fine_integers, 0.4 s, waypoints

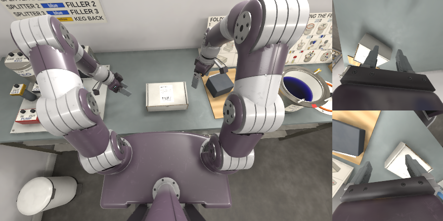R 429 -172 203, -7 1 -100, -77 64 6, 94. L 417 216 122, 8 -43 -90, 87 47 -15, 50. Base. Head 0 66. Camera 2 0 781, 40 0 -91, 0 -100 0
42866,-17201,20347,13129,-27856,-546,9400,41661,21644,12177,13968,24380,-4950,4987,0,0,0,-13,11525

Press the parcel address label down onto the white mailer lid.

42889,-17672,20459,12829,-27873,-427,9400,41685,21678,12147,13970,24384,-4944,4987,-7,0,-2,-13,11525
